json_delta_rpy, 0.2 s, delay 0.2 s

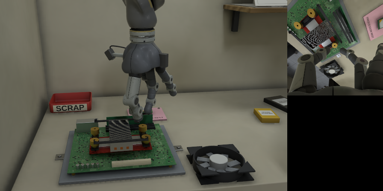R 580 109 105, 0 -2 -100, 7 -100 2, 29, tips 0 -28 176, 30 125 157, 0 25 178, -30 124 157. Base. Camera 202 707 398, 50 -80 -34, -85 -53 0

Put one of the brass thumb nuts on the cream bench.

{"arm": {"position": {"x": 0.5, "y": 0.2, "z": -13.9}, "rotation": {"roll": 0.0, "pitch": 0.0, "yaw": -2.2}}}
